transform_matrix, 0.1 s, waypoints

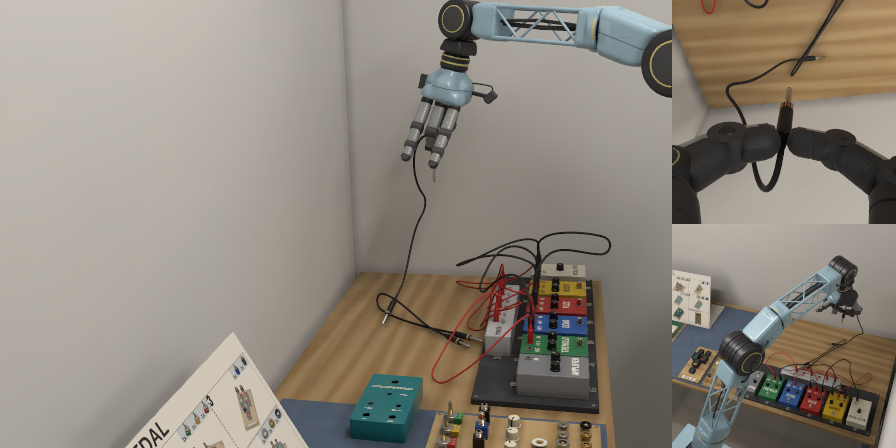R 805 -232 369, 23 4 -97, -2 100 4, 4, tips 0 -15 159, 30 107 171, 0 13 161, -30 103 173. Base. Camera 241 1500 722, 41 -87 -27, -91 -41 -5
matrix: -0.972 -0.018 0.233 0.805 -0.007 0.999 0.045 -0.232 -0.233 0.042 -0.972 0.369; gripper: 0.004; thumb: 0.000 -0.015 0.159; index: 0.030 0.107 0.171; middle: 0.000 0.013 0.161; ring: -0.030 0.103 0.173
base: 0.000 0.000 0.000

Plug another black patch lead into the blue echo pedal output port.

matrix: -0.981 -0.039 0.192 0.805 -0.031 0.998 0.046 -0.233 -0.194 0.039 -0.980 0.400; gripper: 0.000; thumb: 0.000 -0.001 0.150; index: 0.030 0.109 0.169; middle: 0.000 -0.009 0.147; ring: -0.030 0.109 0.170
